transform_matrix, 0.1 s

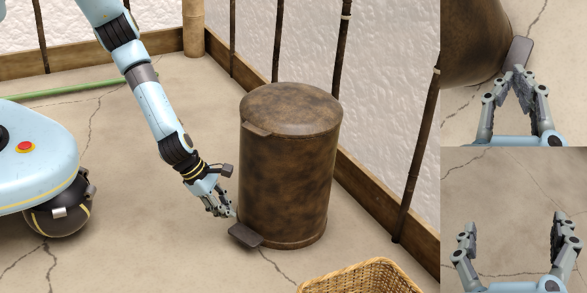R 539 -287 303, 73 37 -57, 62 -70 35, 104. L 329 566 101, 28 49 -83, 65 -73 -21, 0. Camera 1281 122 1009, -76 33 -56, 40 92 0
right matrix: 0.275 0.624 0.731 0.539 0.611 -0.701 0.369 -0.287 0.743 0.345 -0.574 0.303; gripper: 0.104
left matrix: 0.703 0.652 0.282 0.329 0.481 -0.729 0.486 0.566 0.523 -0.206 -0.827 0.101; gripper: 0.000

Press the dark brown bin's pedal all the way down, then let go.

right matrix: 0.274 0.624 0.732 0.539 0.610 -0.701 0.369 -0.287 0.743 0.345 -0.573 0.303
left matrix: 0.728 0.637 0.252 0.341 0.487 -0.740 0.464 0.583 0.482 -0.215 -0.849 0.087
